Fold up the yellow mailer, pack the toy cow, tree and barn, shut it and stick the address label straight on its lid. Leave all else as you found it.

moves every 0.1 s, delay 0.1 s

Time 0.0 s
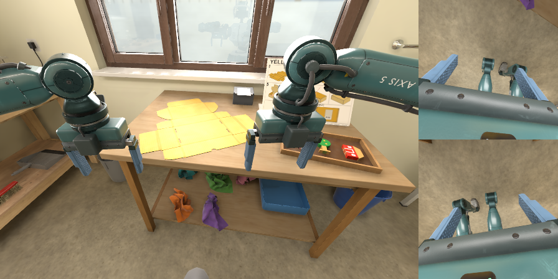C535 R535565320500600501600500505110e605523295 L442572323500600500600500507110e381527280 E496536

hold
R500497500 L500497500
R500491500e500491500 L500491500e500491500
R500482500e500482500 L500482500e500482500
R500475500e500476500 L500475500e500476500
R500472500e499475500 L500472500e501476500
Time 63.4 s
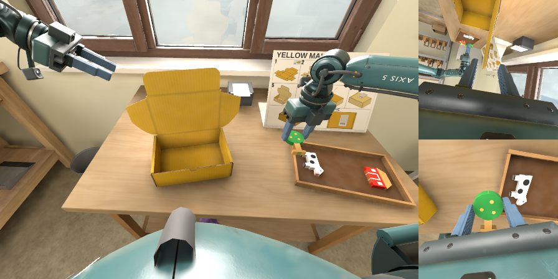C546 R561591345501600500599499514054e616525291 L437546357581558513484500599039e381524277 E492546

R433500496500493501500
R432500492500492501500e458491533
R433499490500492501500
R433499490500492500500
R433500492500493500500
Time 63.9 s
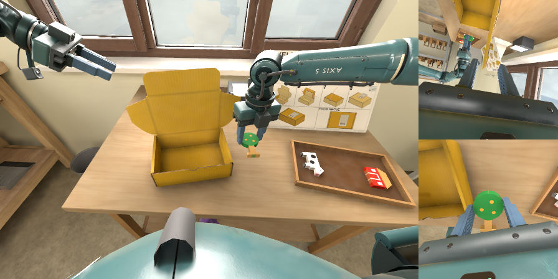C546 R526591342500600500596500527054e595521309 L437546357581558513484500599039e381524277 E492546

R432500495500493501500
R432500498500495501500 L500500500
R432500501500496501500e438500513
R432500505
R434502507501498500500
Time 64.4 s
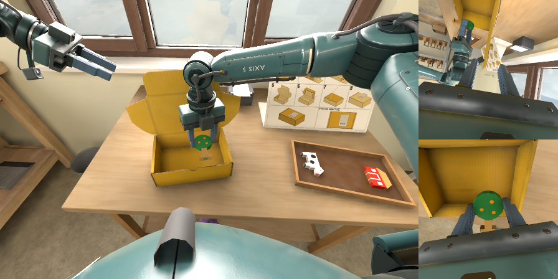C546 R487591341500600500593500536054e558522321 L437546357581558513484500599039e381524277 E492546

R444512506
R457521505501499501500
R476517504
R492507503
hold
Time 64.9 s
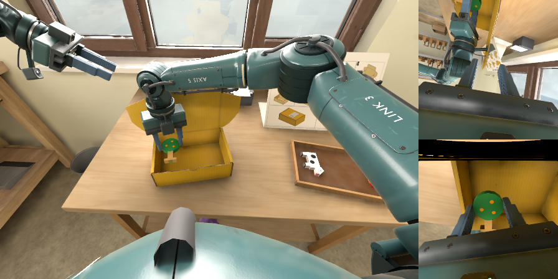C546 R468598343500600500593500538054e538528320 L437546357581558513484500599039e381524277 E492546

hold
hold
hold
R500518501
R499537501
R499546500
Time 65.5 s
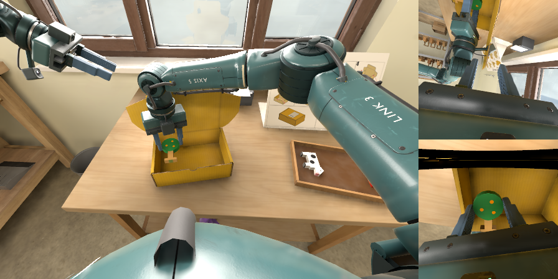C546 R468602344500600500593500538054e537532321 L437546357581558513484500599039e380524277 E492546

R499540500500500500500
R499529500
R499519500500500500510
R500509501500500500509
hold
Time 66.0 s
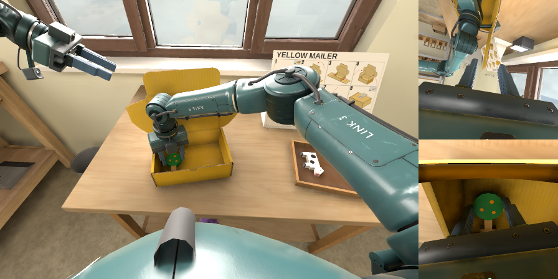C546 R468618344500600500593500538062e535540320 L437546357581558513484500599039e381524277 E492546

hold
hold
hold
R500472500
R502445500
R513435499501501500500
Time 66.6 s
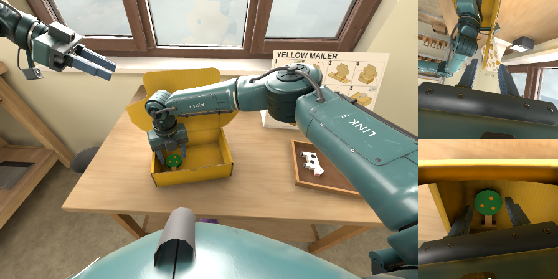C546 R468611344500600500593500538063e536538320 L437546357581558513484500599039e381524277 E492546

R527445497500503500500e532463503
R546467496500505500500e549471502
R561487494499506500503
R569499493499507499500
R571501493499508499500
